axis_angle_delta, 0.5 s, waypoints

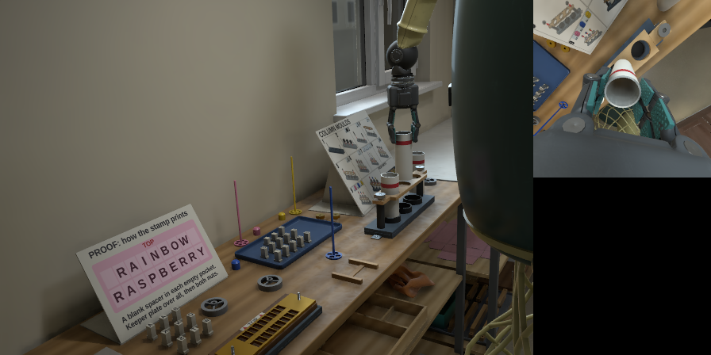R 383 -667 249, 0 0 -100, -95 -30 0, 48. Camera 140 784 558, 42 -87 -27, -91 -41 -8

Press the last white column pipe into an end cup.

position: 0.3 1.8 0.2; rotation: 0.62 -0.78 -0.02 0.5; gripper: 3.6
